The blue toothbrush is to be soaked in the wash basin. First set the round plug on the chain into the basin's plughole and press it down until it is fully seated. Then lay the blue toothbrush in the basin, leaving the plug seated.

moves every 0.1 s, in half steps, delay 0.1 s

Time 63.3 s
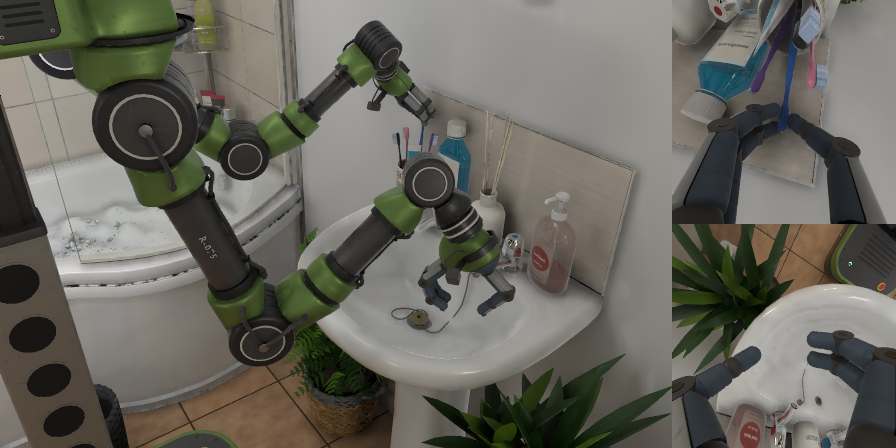C531 R549655444500600500408500539045t500468630i512530631m488530631e467653434 L547618579563576514458518589006t500512645i512488646m488489646e451622538

L473334503508498481500
R496496499 L457334500511496467500
L436344495509492453500
L416362489508488442500
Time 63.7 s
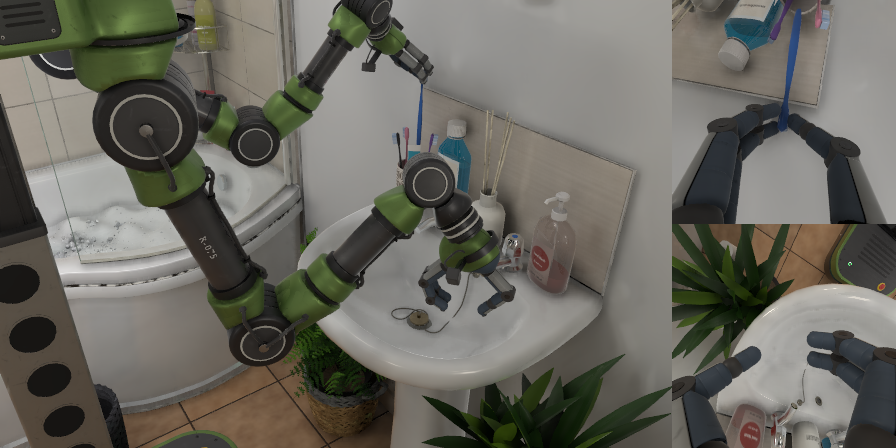C531 R549655444500600500408500539045t500468630i512530631m488530631e467653434 L543593579573566519459520589006t500512645i512488646m488489646e454617539

L402396480497486434500
L398432471487488432500
L406480461472490435500
L420518453459492441500
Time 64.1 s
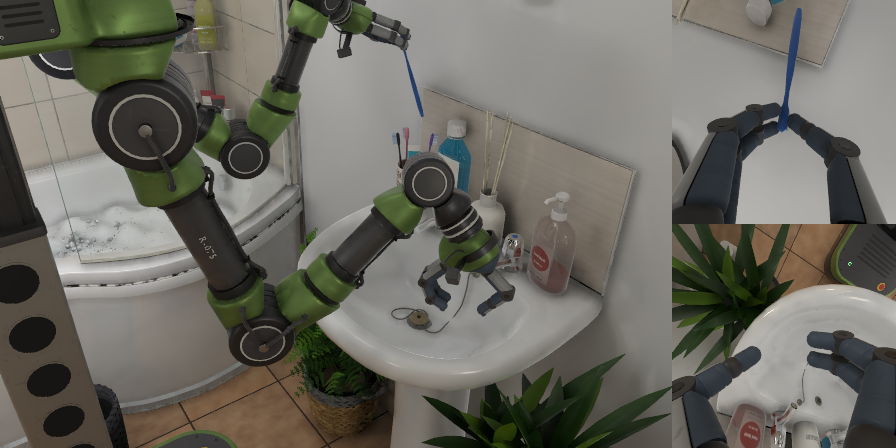C531 R549654444500600500408500539045t500468630i512530631m488530631e467653434 L527579574591536522464541584006t500512645i512488646m488489646e446627537

L441556447446494452500
L458584445438496463500
L477604444432496474500
L487618444428494483500
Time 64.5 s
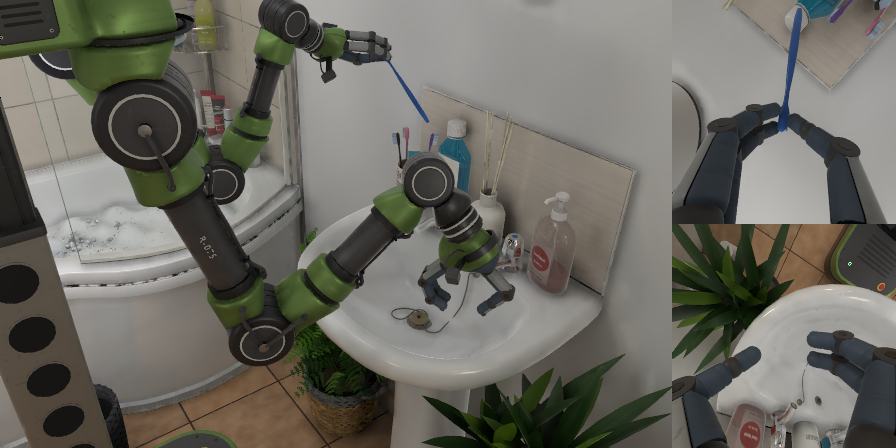C531 R549654444500600500408500539045t500468630i512530631m488530631e467653434 L522592565596522516473572565006t500512645i512488646m488489646e432640534

L497628446424492493500
L500634447424492501500
L502638447425490507500
L502640447426488512500
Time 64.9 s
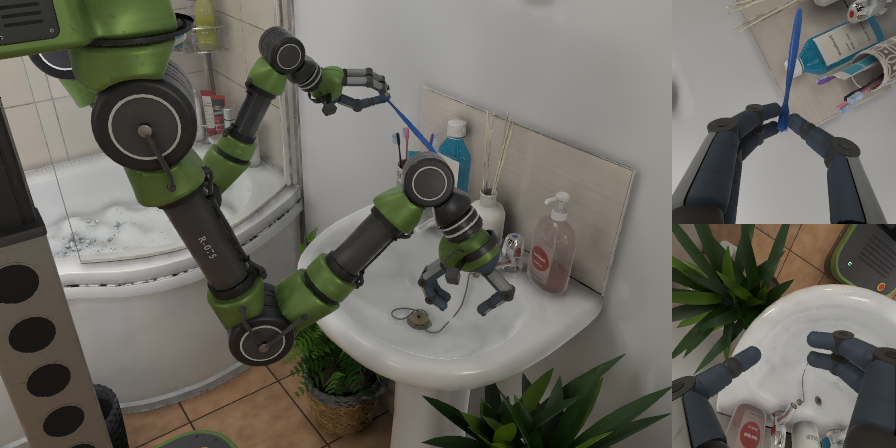C531 R549654444500600500408500539045t500468630i512530631m488530631e467653434 L522612557596527511471591530006t500512645i512488646m488489646e421647531

L501642445427484516500
L497642444429482520500
L493640442430480525500
L492640439431480529500
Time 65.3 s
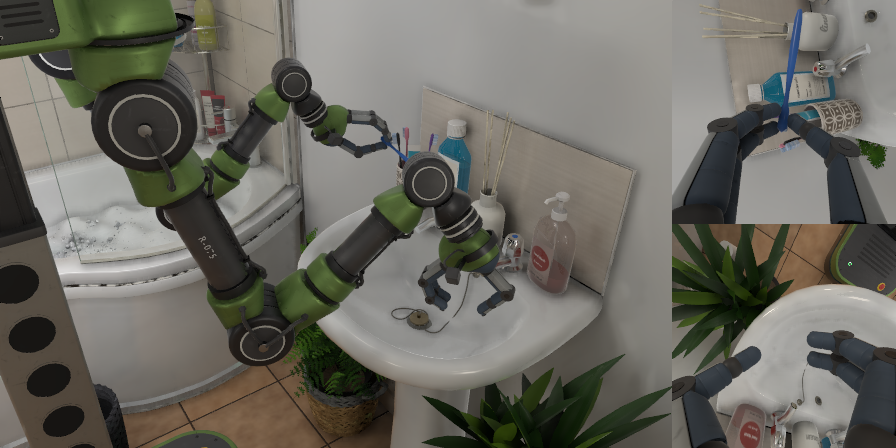C531 R549654444500600500408501539045t500468630i512530631m488530631e467653434 L522635548592540507461592491006t500512645i512488646m488489646e414650529

L490638437432478531500
L487634434436478534500
L483630431438476536500
L482626429439476539500
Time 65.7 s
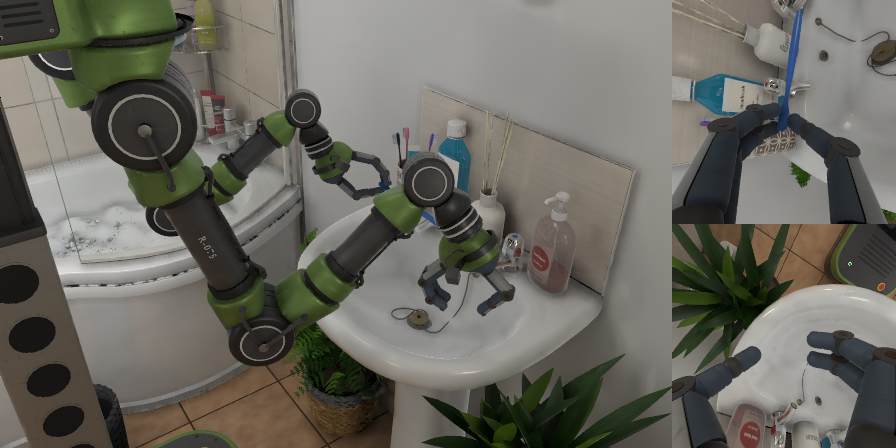C531 R549654444500600500408501539045t500468630i512530631m488530631e467653434 L521656538582557501450575457006t500512645i512488646m488489646e410652527

L478622426441474541500
L477618424442474543500
L478610418444472544500
L479602414448472545500
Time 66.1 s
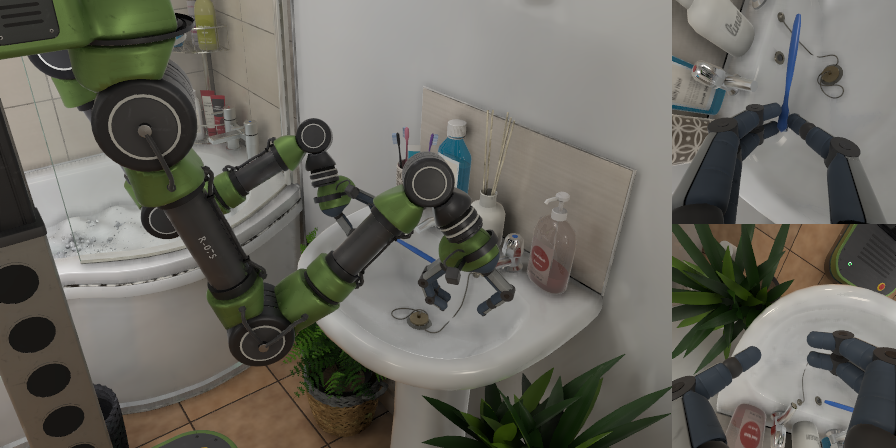C531 R549654444500600500408501539045t500468630i512530631m488530631e467653434 L517675526568573492444545430006t500511645i512489646m488489646e408652526

L483592413450472545500
L487582414454472544500
L494570417457474540500t500494497i500503499m500509497
L501564423465476534500
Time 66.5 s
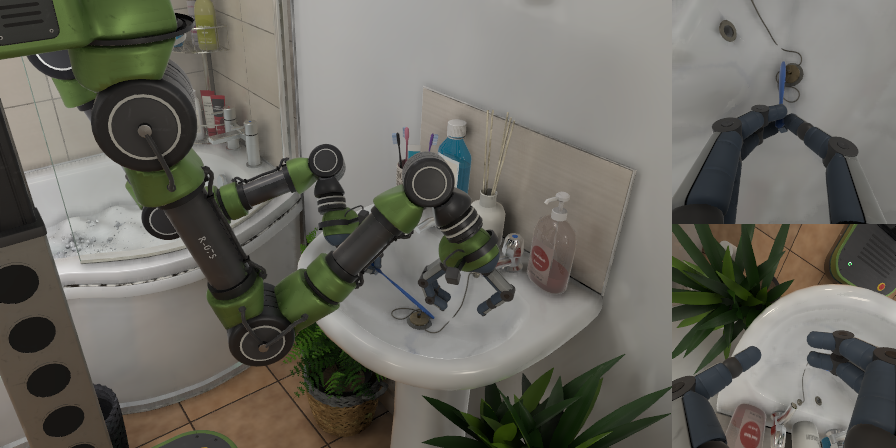C531 R549654444500600500408501539045t500468630i512530631m488530631e467653434 L516688512552583482449513415000t500509644i512495644m488488647e410652525

L506560440473482525500
L506560458483488515500t500497499i500498501m500508497
L505560476490494508500t500496499
L500558490
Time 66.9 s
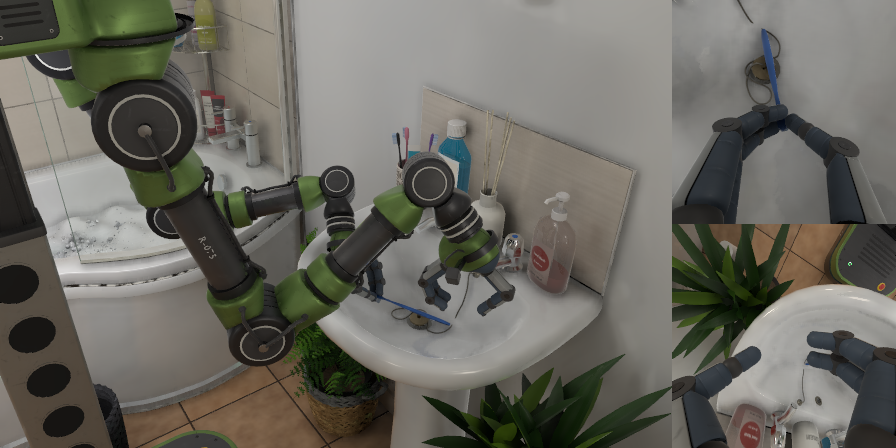C531 R549655444500600500408500539045t500468630i512530631m488530631e467653434 L517696506546586477454501411001t500510645i512496643m488489647e413651524

L499552496m500507497
L498546500
L498532502
hold
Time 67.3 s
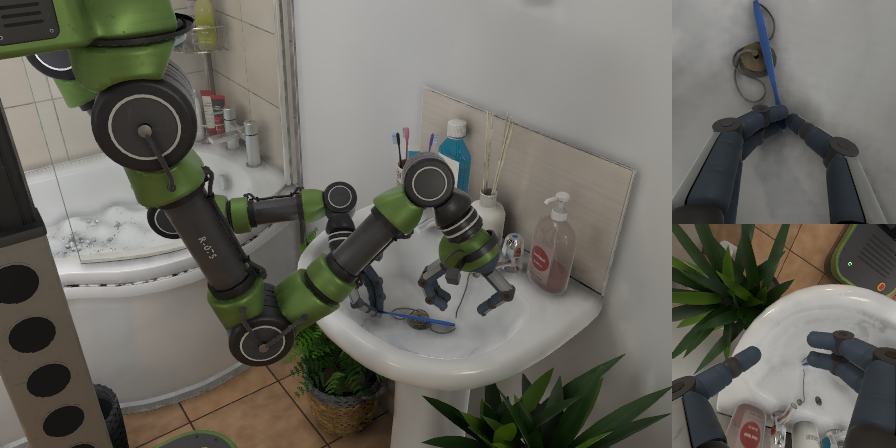C531 R549654444500600500408500539045t500468630i512530631m488530631e467653434 L517704505546586477455500411001t500510645i512496643m488489647e413651524

hold
hold
hold
Lt500497499i500499501m500504498
Lt500499500i500500501m500500501
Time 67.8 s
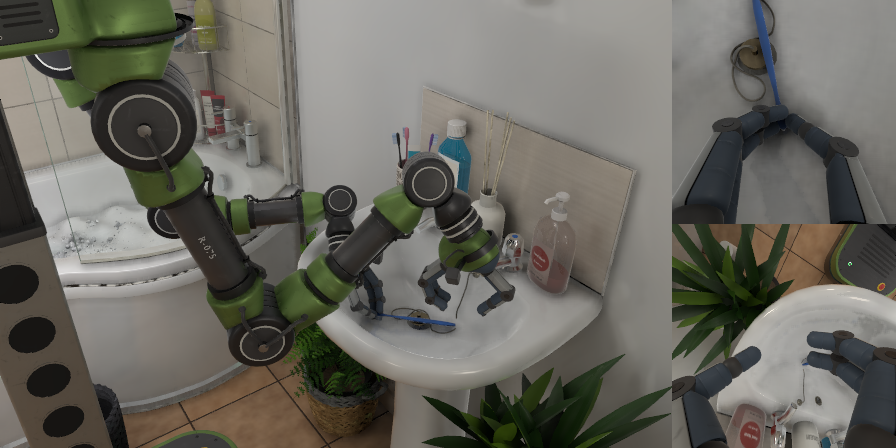C531 R549654444500600500408500539045t500468630i512530631m488530631e467653434 L517704505546586477455500411001t500511645i512496643m488489647e413650524

Lt500502500i500498500m500498500
L498500500t500503500i500496500m500497500
Lt500504499i500495500m500496499
Lt500508500i500489502m500493500
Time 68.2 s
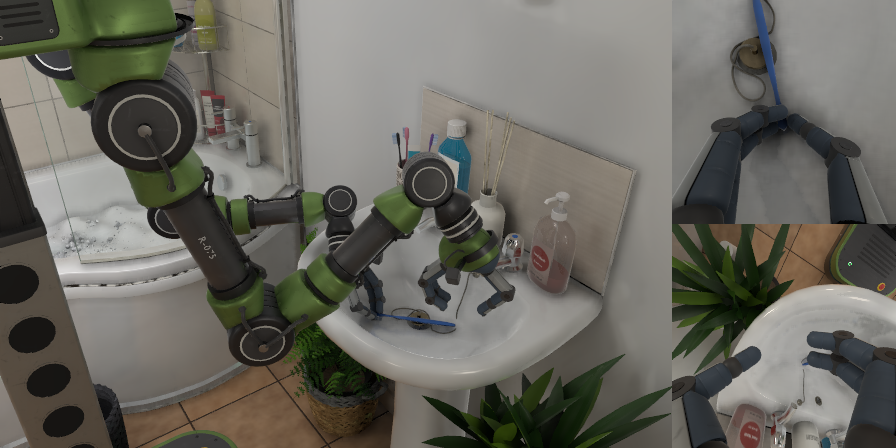C531 R549655444500600500408500539045t500468630i512530631m488530631e467653434 L517705505546586477455500411007t500514645i512494642m488486647e414651524

Li500485503
Li500484504m500496500
Li500485504
Li500489503
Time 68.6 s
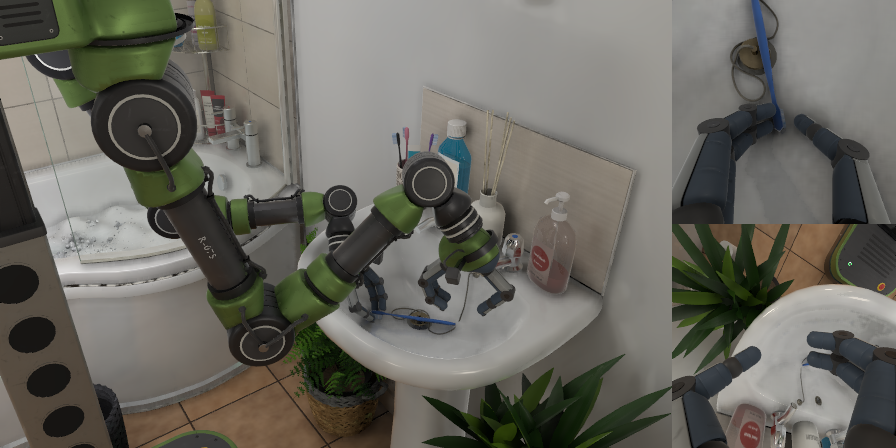C531 R549654444500600500408500539045t500468630i512530631m488530631e467653434 L517705505546586477455500411025t500520646i512476647m488480647e413650524

Li500500501
L498496500i500505500
L498490500501500496500i500506499
L498480500502500492500i500504499
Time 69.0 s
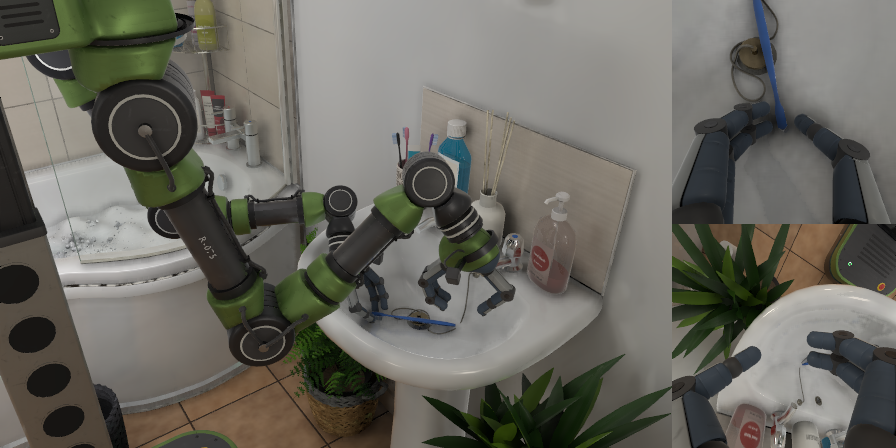C531 R549654444500600500408500539045t500468630i512530631m488530631e467653434 L517704505546586477455501411024t500520646i512479647m488480647e413651524

L496464501500500488500
L496448501502500482500
L494426501503500476500
L492404500504500468500
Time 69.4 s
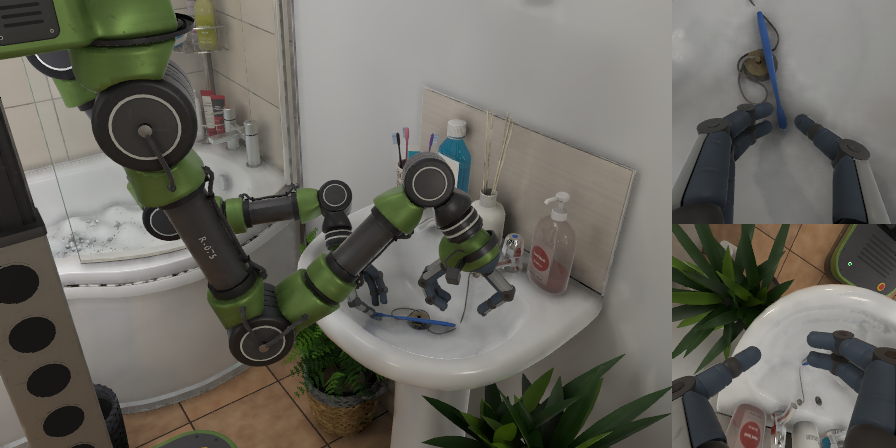C531 R549654444500600500408500539045t500468630i512530631m488530631e467653434 L517696505554581478455506411023t500520646i512480647m488480647e409652523

L481384502503500464500
L466370505504498460500
L449366510504496460500
L436370512504496462500
